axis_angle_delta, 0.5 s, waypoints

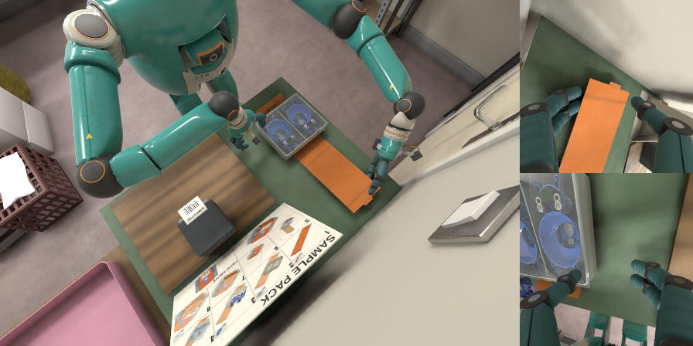R 376 -32 45, 0 29 -96, 1 -96 -29, 70, tips 0 -44 145, 12 43 147, -12 43 146. L 745 132 50, 39 -61 -69, 21 -67 71, 70, tips 0 44 146, 12 -43 147, -12 -43 147. Base. Camera 690 -235 759, -26 18 -95, 65 76 -4

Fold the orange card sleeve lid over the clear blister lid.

right position: 0.0 0.0 -0.2; gripper: 7.0; index: 0.0 0.0 0.0; middle: 0.0 0.0 0.0
left position: -2.9 -1.2 8.8; rotation: -0.31 0.14 -0.94 11.1; gripper: 7.0; thumb: 0.0 0.0 0.0; index: 0.0 0.0 0.0; middle: 0.0 0.0 0.0
base: 0.0 0.0 0.0
